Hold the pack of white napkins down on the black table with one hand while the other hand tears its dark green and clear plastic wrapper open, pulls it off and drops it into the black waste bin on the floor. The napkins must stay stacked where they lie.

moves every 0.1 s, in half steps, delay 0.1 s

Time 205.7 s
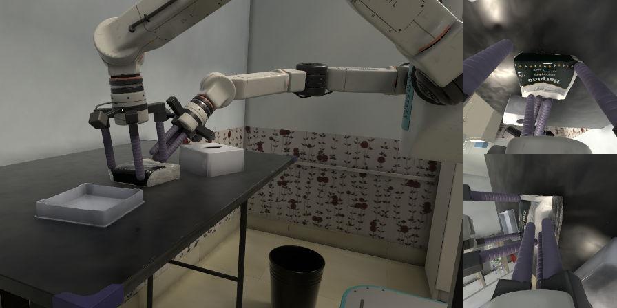C511 R455541443447566446462538584016e566486538 L451544425510599512403507521115e532437398

R502504502
R502502502 L506504499
R502490502 L506484499
R502478502 L506464499
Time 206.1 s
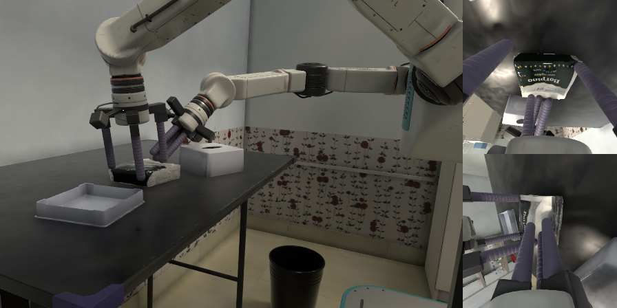C511 R455541443447566446462538584016e566486538 L451543425509599512402507521115e532436397

R500476502 L504464502
R498480504 L504476502500498500500
R488490505 L502490500498490500500
R479496506 L500498500498482500500
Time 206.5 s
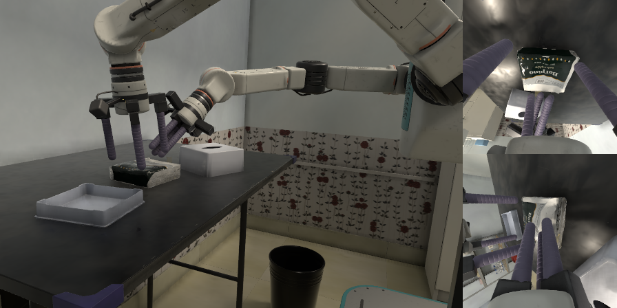C511 R454537443447566447462538585016e565484537 L452538425510599512402508519115e534434397

R477498508 L498500502498478500500
R481498508 L498500502498478500500
R490506505 L498498502496478502500
R500512502 L500500502496480502500e493510495
